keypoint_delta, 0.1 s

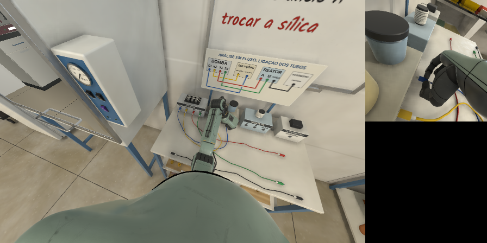R 327 723 534, 1 97 26, 90 10 -42, 0, tips 23 42 128, 27 67 131, 8 55 73, -14 53 65. Base. Camera 756, 0 79 62, 100 0 0

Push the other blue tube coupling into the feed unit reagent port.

R502499508501501498501501498t504513494i500488492m500500502r500500500 B500500500
